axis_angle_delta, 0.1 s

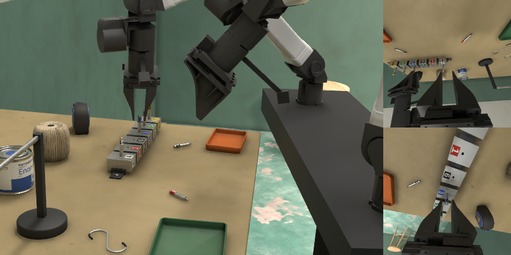R 490 -97 73, 3 -16 -99, 100 4 2, 22. L 359 98 145, 63 -9 -77, 14 99 0, 24. Camera 419 1121 461, -4 -95 -32, -100 2 4

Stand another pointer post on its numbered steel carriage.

right position: -0.1 0.3 2.7; rotation: 0.35 -0.73 0.59 4.0; gripper: 2.5
left position: 0.0 0.0 0.0
